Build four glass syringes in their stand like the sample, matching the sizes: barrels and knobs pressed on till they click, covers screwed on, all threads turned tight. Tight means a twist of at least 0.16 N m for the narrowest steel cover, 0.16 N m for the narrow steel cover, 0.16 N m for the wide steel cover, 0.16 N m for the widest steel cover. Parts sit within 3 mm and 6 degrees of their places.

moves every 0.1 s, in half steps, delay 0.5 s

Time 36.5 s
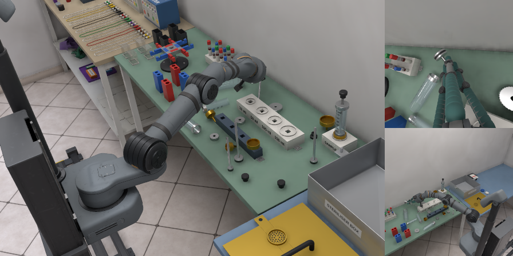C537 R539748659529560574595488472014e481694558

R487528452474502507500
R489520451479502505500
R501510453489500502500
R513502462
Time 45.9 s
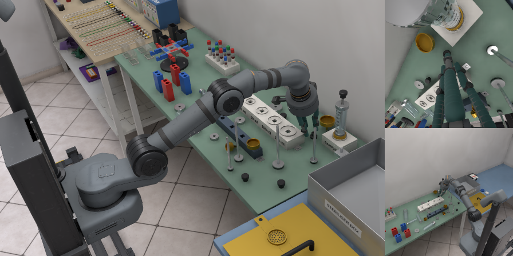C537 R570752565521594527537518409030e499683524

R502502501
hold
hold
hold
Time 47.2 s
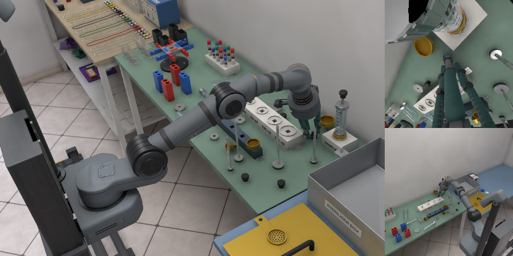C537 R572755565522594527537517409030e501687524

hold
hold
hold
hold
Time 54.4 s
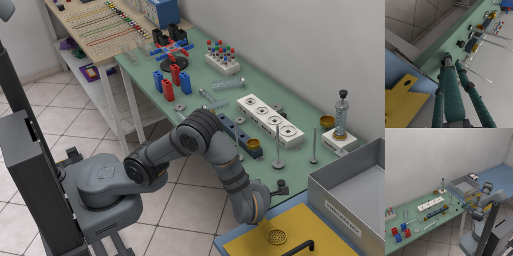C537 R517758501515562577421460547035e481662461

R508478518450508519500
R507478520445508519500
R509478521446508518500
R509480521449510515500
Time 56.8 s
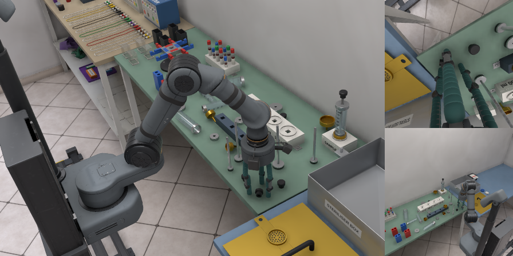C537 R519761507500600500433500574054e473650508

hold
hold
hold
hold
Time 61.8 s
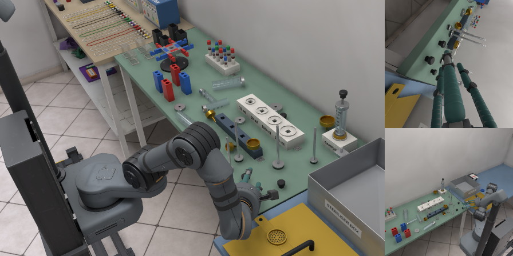C537 R509744505519540590420453538046e477660453

R498508473
hold
hold
hold
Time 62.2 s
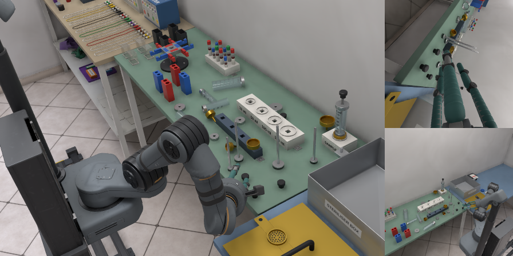C537 R501744502519540590420453538046e473659451

hold
R500492500e500488494
R500476500e500474494
R499462497e498462499
R500452500e496452505
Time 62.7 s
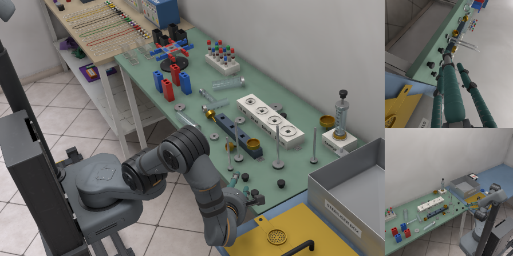C537 R501746497519539590420453537046e473661445

R501450503e496450505
R500454500e499456504
R498458499e500460500
R500460500e501460498
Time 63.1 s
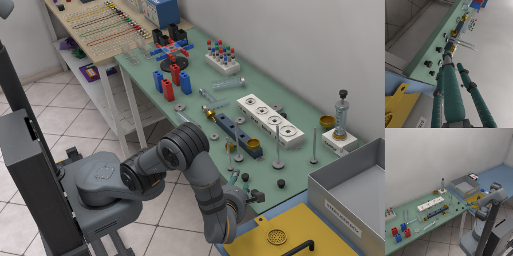C537 R501742497519539590420453537046e473659445

R500458500e501458498
R500458500e501458498
R502464501e503462497
R500478500e507474492
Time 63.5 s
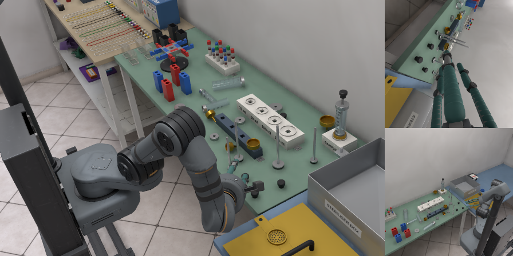C537 R501732497519540590420453537046e472649446

R500492500
hold
hold
hold
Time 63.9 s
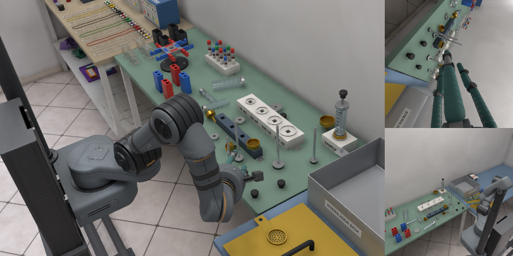C537 R501723497519540590420453537046e472639446

hold
B500503500
B499513500
B499528500
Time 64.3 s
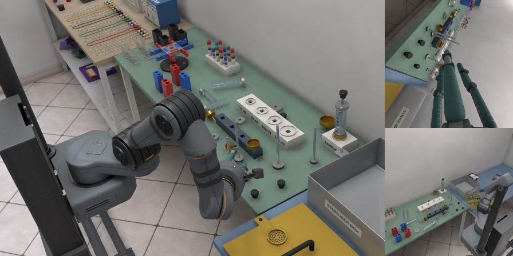C537 R501721497519539590420453537046e473636445

B500542500
B500551500
B500555500
B500554500
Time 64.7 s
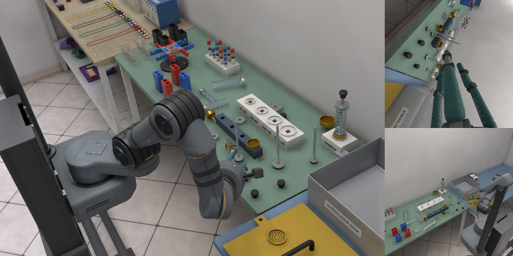C537 R501721498519539590420453537046e473636445

B500546500
B500533500
B500516500
hold
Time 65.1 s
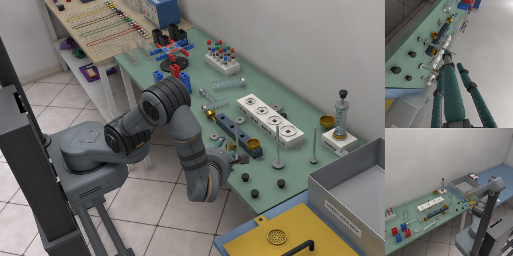C537 R492721515519539590420453537046e465636459

hold
hold
hold
hold
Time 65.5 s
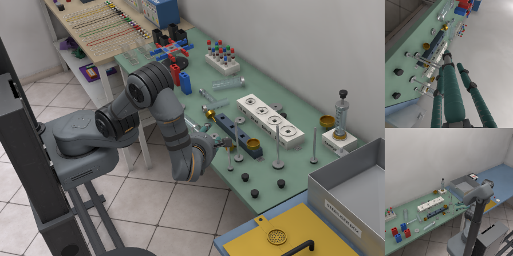C537 R483721531519540590420453538046e456636477

hold
R502498501499500497532
R513484505491496484500
R527470513483494467500
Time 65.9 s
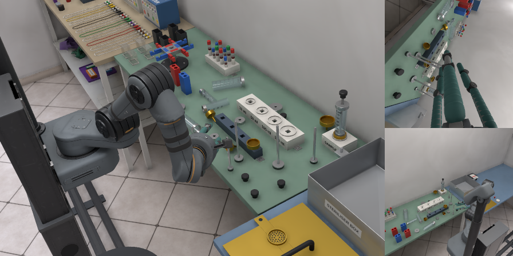C537 R484721530519539590420453537046e455636478

R545466522474490456500
R560472528470488450500
R569480531467486446500
R573486533464484445500
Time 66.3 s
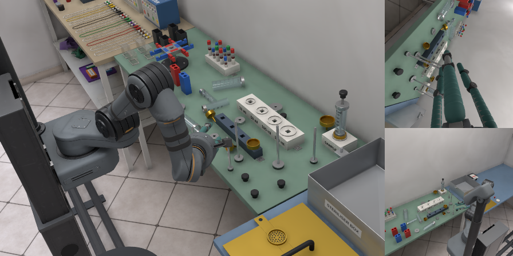C537 R484720531519540590419455538049e455636478

R573492533461482446500
R574498531460480448500
R574502531459480450500
R574506531457480451500
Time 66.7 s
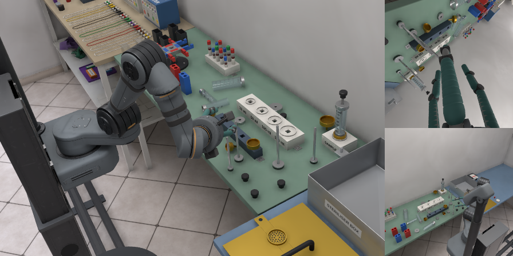C537 R494714536527548583407492535078e452628491

R576510532455478455500
R576512532453476456500
R574514531452476458500
R572516530451476460500
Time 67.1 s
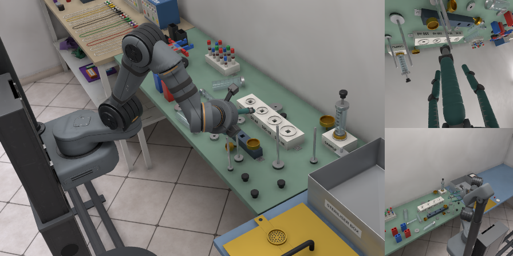C537 R510712544537557573409538516078e452624506

R572520530450474463500
R572522530447472464500
R572524530447472466500
R573526528446472468500
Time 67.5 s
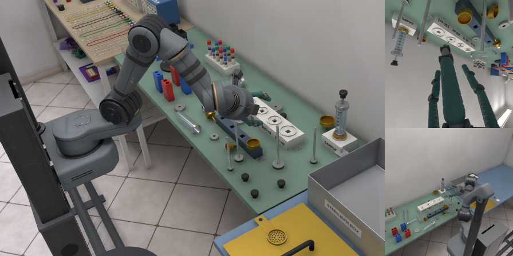C537 R526714551546564561428568483078e454624519

R571528528444470472500
R571530528444470474500
R571530528445470476500
R566532528444470478500
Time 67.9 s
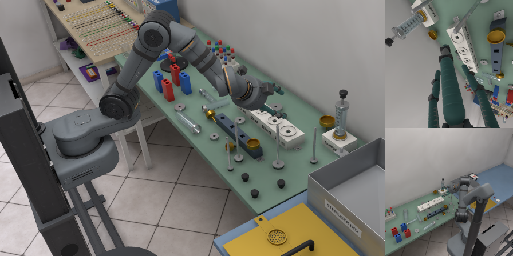C537 R542718559554570547457571445078e458626530

R554528521455476484500
R542522514465482491500
R537518510469484492500
R536518512471484491500
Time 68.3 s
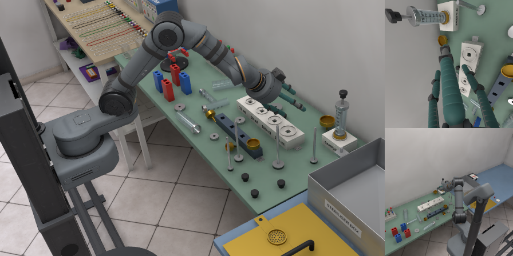C537 R557724566561573532487549414078e465633542

R534518518472484494500
R534522518470484495500
R534524511465484495500
R533528509465484495500
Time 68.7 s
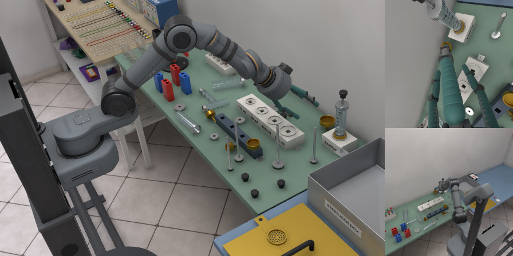C537 R567729570564574520507520402078e471640549

R535534505463480496500
R536540506461480495500
R537540504469484497500
R529534503479490498500
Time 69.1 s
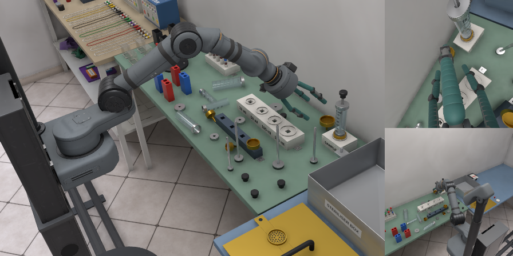C537 R575734575566574511522495403078e475652559

R517518496
R505506498
hold
hold
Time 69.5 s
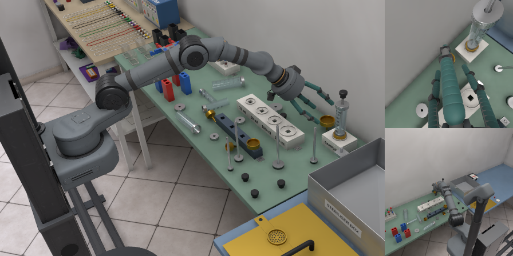C537 R582741576568574502533472410078e477664564

R508508507
R518516514
R529526509
R532532502
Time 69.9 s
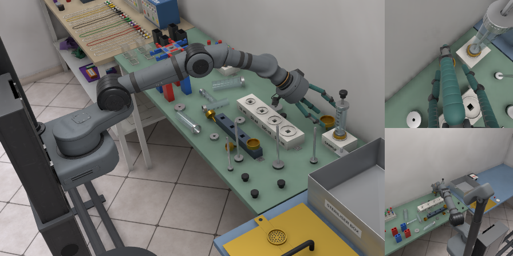C537 R585744576568573499535466413078e480671565

R520522497
hold
hold
hold
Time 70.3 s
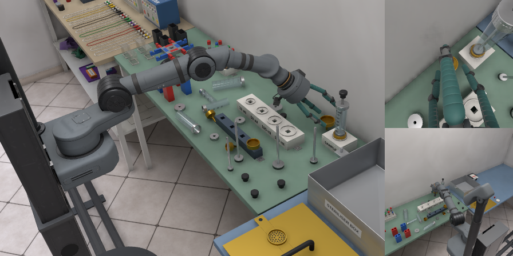C537 R588746578568573499536466413078e482675565

R502500501500500500475
hold
R500500500
hold
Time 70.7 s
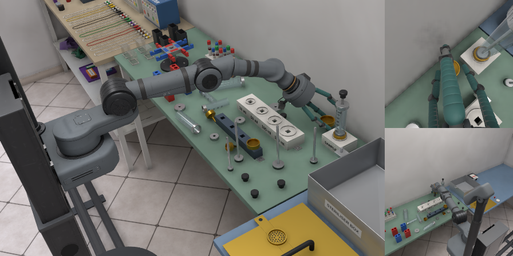C537 R591750578568573499536466413078e485684563

hold
hold
hold
hold
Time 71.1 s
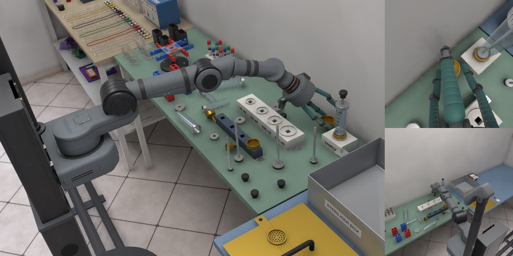C537 R591750578568573499535466413064e485685563

hold
hold
hold
hold
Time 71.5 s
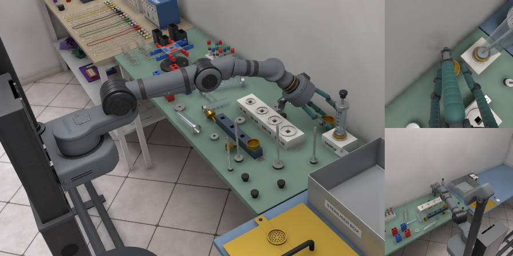C537 R591750578568573499535466413064e485685563

R501502498
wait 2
R493470497500506500500
R481442493499516502500
R447432488499530504500e465420540
R414444477500544504500
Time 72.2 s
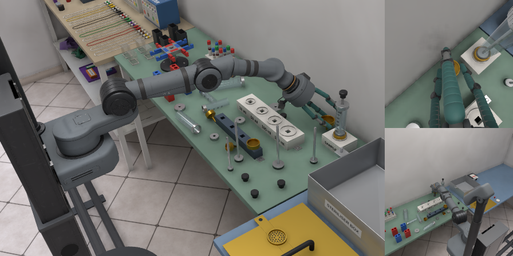C537 R591750578568573499536466413063e485685563

R392452473499552502500
R382456471497556501500
R389468470496552500500
R404480471496546499500
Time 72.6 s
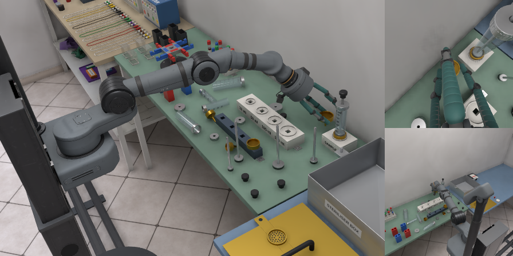C537 R588743577567574494529467410063e483679565

R433508478496536499500
R461532489496524499500
R485532494498514499500
R494514498
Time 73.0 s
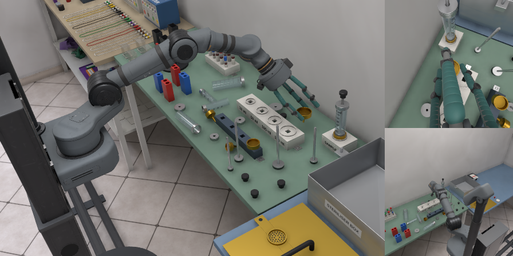C537 R563733570559575469492467406063e465662578

hold
hold
R501502503500500496500
R503510503500500494500
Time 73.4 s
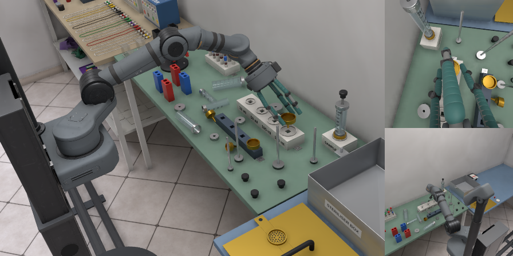C537 R554737567553573458474466409063e461663582

R501526503
R500538500
R500536500
R499522502
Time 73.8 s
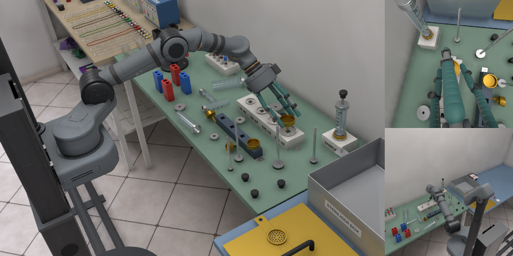C537 R553737567553573457473467410063e461664582

R497508501
R498502499
hold
R500500500500500500500
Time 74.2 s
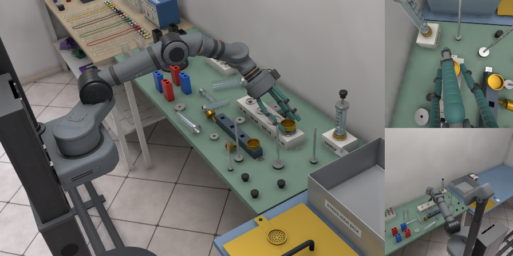C537 R554744567554572457472467410063e461668583

R500500500500500500515
hold
hold
hold
hold
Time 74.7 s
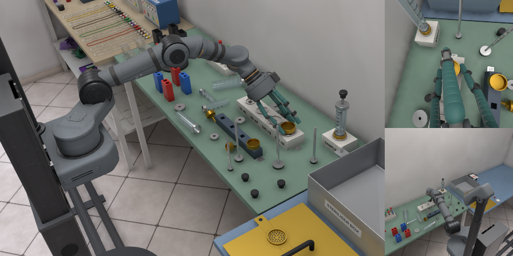C537 R554745567555572457472467410063e461670583

hold
hold
hold
R488484508
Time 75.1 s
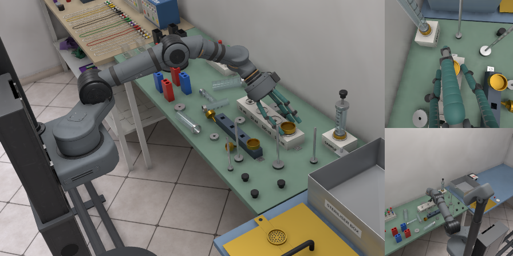C537 R554745567555572457472467410078e461670583

R479470515
R484460513
R497462503
R503478499500500500500
R503494499
hold
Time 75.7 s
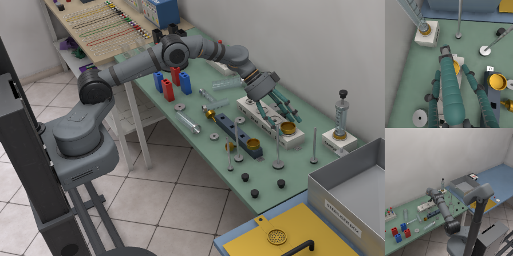C537 R553744568555572457472467410078e460669583

hold
R500498500
R500488500e497494501
R500474500e500476500
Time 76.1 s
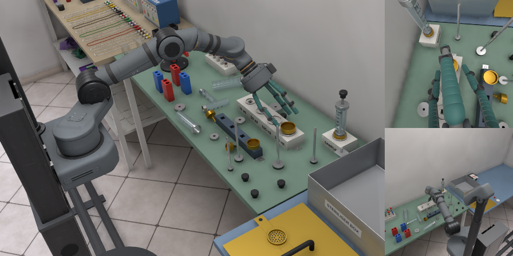C537 R551737569555572457472468410078e457664584

R500462500e500462500
R500460500e500458500
R500464500e500462500
R498480499
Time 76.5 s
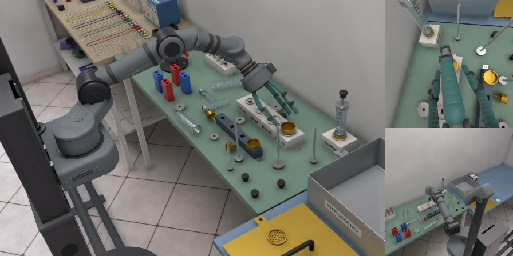C537 R551737569555572457472468410078e457664584

R500494500
hold
hold
hold
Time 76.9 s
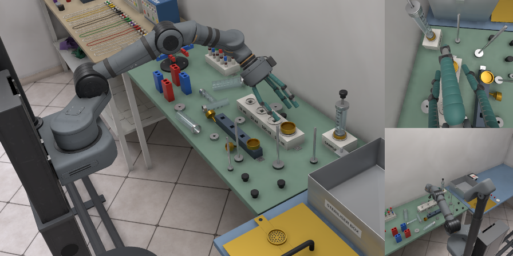C537 R551729569555572457472468410078e457657584

hold
B500494500
B500482500
B500468500
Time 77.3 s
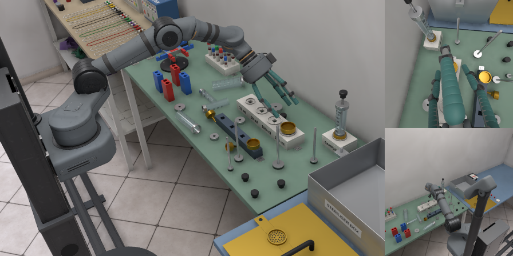C537 R551727569555572457472468410078e457654584

B500463501
B500469501
B500484500
hold
hold
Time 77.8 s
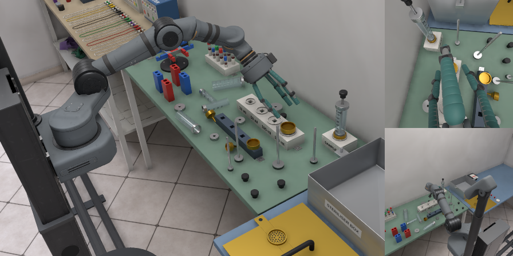C537 R552727568555572457472467410078e459654581

hold
hold
hold
hold
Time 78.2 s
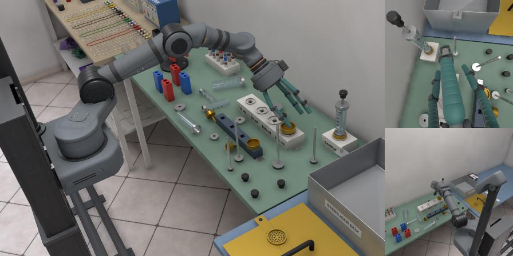C537 R559727554555572458472468409078e465654570

hold
R494506510514506508500
R489514522530512516500
R487520527542518525500
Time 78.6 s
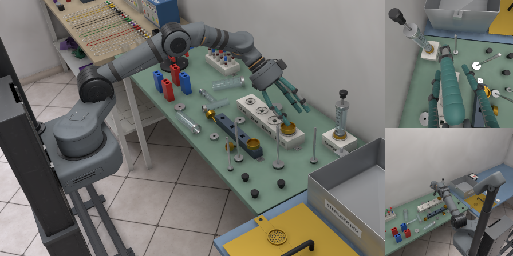C537 R558727556555572457472468410078e464654571

R485524533547520529500
R484526537550522532500
R484526537549524534500
R486528531543522534500
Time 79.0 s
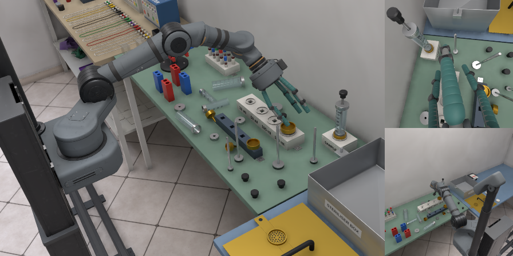C537 R557728558551577461471473408078e467652569

R489530523535520531500
R494532515525514523500
R499532508518508514500
R500522504510504506500
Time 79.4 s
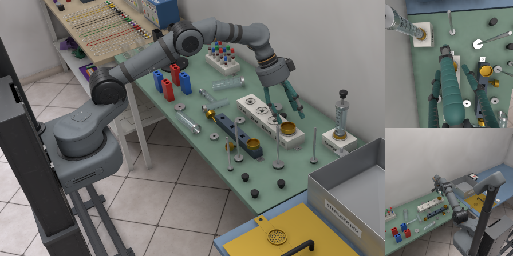C537 R554732564530593480462492408078e476651563

R499508502
hold
hold
R503510497
